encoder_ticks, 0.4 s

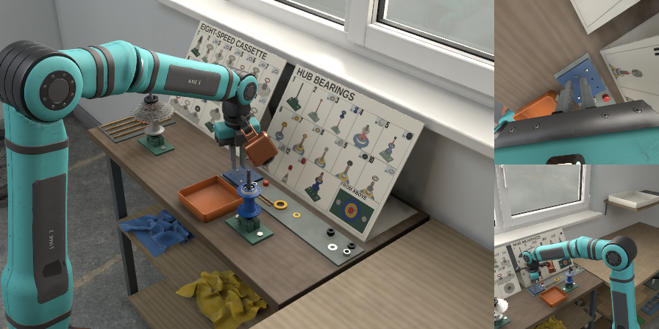R joints -15 6 109 0 64 123, 667 163 46, 0 0 -100, 95 -31 0, 14. Camera -57 -912 873, 48 69 -54, 82 -58 0
1876,2118,3291,2046,2778,3448,14

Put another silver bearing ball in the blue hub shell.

1877,2124,3301,2047,2762,3446,14
